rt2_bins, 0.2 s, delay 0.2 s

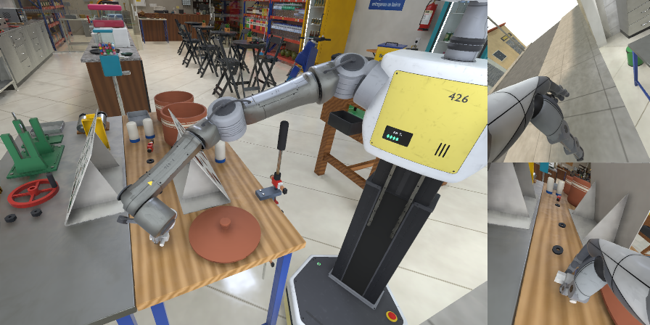R 650 -498 835, 16 -18 -97, -76 -65 0, 10, tips 15 30 134, 17 64 135, 7 49 67, -11 46 60. L 658 149 1321, 0 0 -100, -100 0 0, 104, tips 9 10 133, 25 -112 135, 7 -113 135, -11 -113 131. Base. Camera 858 66 1481, -61 -57 -54, -70 71 4

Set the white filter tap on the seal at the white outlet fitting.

0 128 128 161 128 128 128 255 129 134 125 130 122 124 128 128 128 128 128 128 128 128 128 128 128 128 0 128 128 128 128 128 128 128 128 128 128 128 128 128 128 128
